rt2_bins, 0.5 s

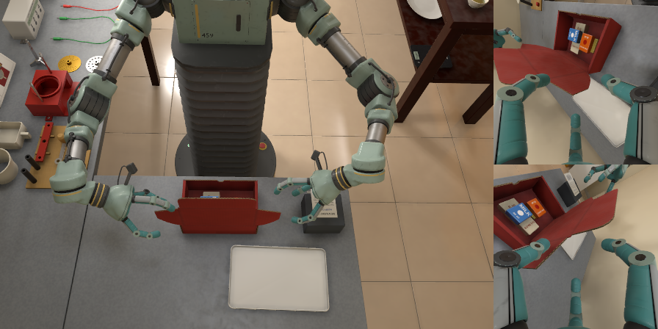R 653 -146 244, 11 87 -47, 87 15 48, 89, tips 0 -53 147, 45 26 147, -45 26 147. L 602 201 221, 9 -73 -68, -71 43 -56, 88, tips 0 52 147, 45 -26 147, -45 -26 147. Base. Camera 1035 40 1236, -47 3 -88, 1 100 4

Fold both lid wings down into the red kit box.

0 128 128 128 128 128 128 95 128 128 128 128 128 128 128 128 128 159 110 143 85 164 153 95 128 128 128 128 128 128 128 128 128 128 128 128
